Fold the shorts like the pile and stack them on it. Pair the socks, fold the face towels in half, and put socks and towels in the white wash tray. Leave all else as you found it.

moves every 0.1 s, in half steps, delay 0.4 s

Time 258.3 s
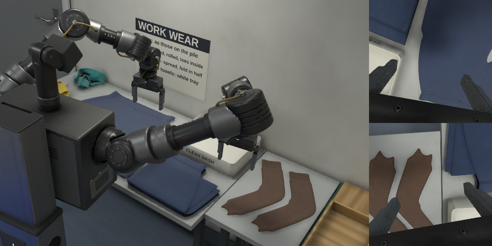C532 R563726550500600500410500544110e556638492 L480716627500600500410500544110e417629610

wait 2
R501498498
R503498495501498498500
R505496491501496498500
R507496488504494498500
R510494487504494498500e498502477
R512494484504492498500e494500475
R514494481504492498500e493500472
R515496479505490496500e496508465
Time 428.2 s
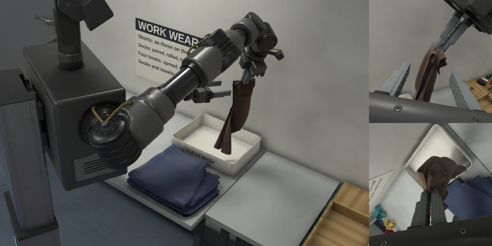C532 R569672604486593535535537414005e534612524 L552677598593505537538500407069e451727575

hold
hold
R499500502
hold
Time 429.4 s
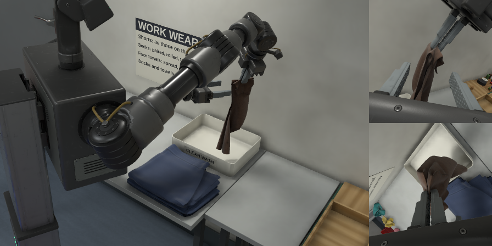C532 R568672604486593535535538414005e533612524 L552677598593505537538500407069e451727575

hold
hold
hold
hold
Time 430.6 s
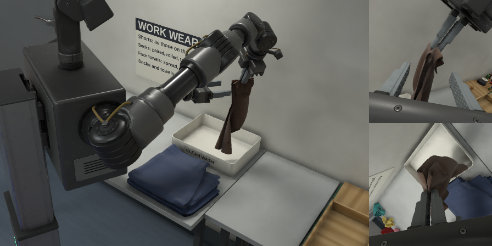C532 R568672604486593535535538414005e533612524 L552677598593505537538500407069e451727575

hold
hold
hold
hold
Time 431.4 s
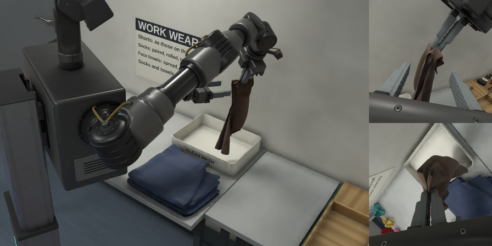C532 R568672604486593535535538414005e533612524 L552677598593505537538500407069e451727575

hold
hold
L514500504503500495497
L529500511504500490494
L536500515505500489500
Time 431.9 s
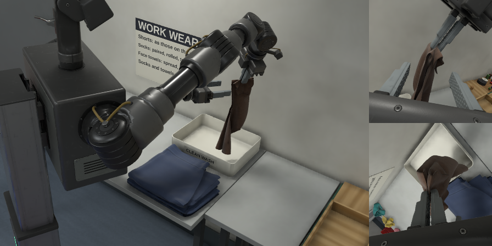C532 R568672604486593535535538414005e533612524 L552677598593505537538500407069e451727575

L534498517505500489492
L536498515
L534498514502500497500e516490508
L535498512e519490488
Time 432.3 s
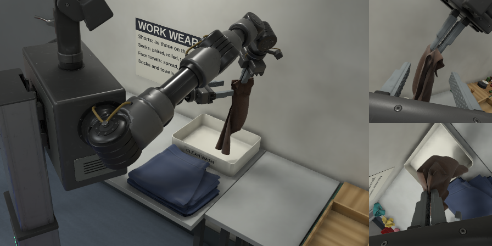C532 R568672604486593535535538414005e533612524 L558677600593499538538500407060e451727580

L535500512500500500496e519492477
L534500514e521490485
L532498513
L520498510
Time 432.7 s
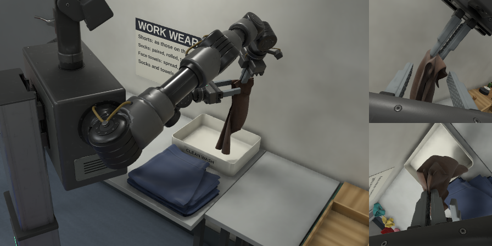C532 R568672604486593535535538414005e533612524 L565676603592496538538500407056e454725582

hold
L500502500
hold
hold
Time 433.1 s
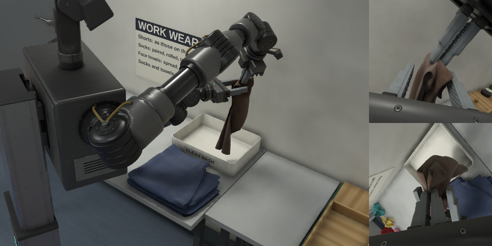C532 R568672604486593535535538414005e534612524 L570676606592497538538500407056e458723580

hold
hold
hold
hold
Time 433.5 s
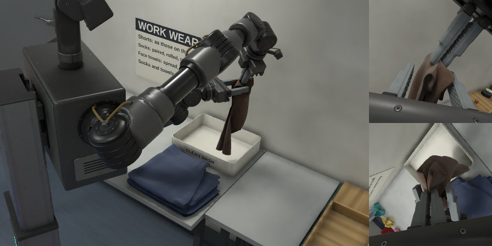C532 R568672604486593535535538414005e534612524 L570676606592497538538500407056e458723580

hold
hold
L500498500500500500460
L500498500500500500460
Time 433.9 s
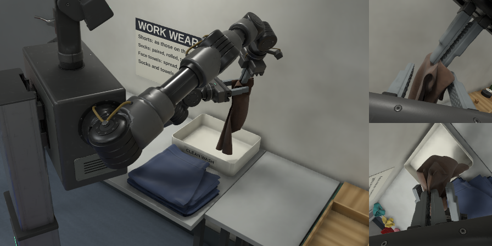C532 R568672604486593535535538414005e534612524 L570677606592497538538500407056e458723580

L498498499500500500460
L498500499500500500463
hold
hold
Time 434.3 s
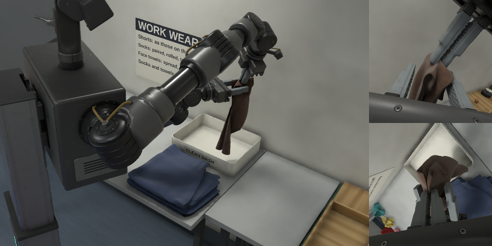C532 R568672604486593535535538414005e534612524 L570676606592497538538500407037e458723580

hold
hold
hold
hold
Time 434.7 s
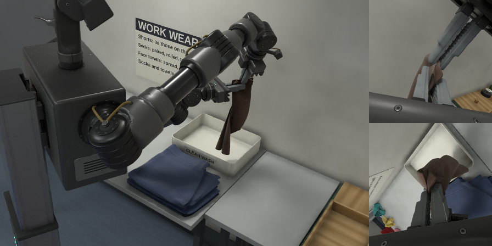C532 R568672604486593535535538414005e533612524 L570676605593497538538500407008e458723580

hold
hold
hold
hold
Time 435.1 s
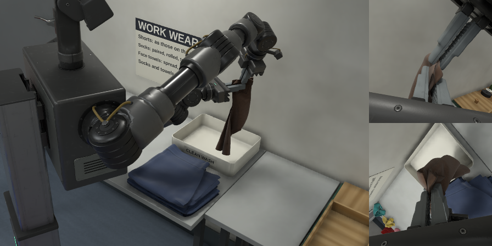C532 R568672604486593535535538414005e533612524 L570676605593497538538500407008e458723580

hold
hold
hold
hold
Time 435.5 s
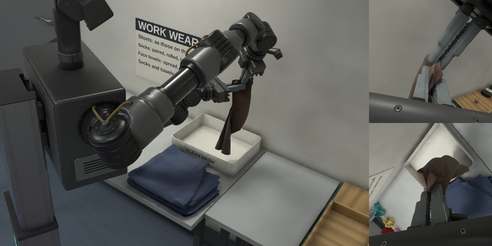C532 R568672604486593535535538414005e533612524 L570676605593497538538500407008e458723580

hold
hold
hold
hold
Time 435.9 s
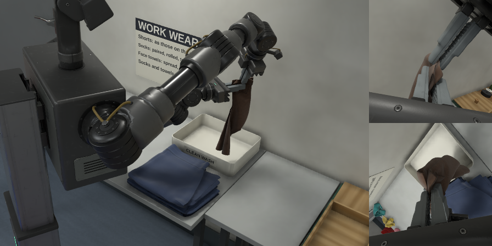C532 R568672604486593535535538414005e533612524 L570676605593497538538500407008e458723580

hold
hold
hold
hold
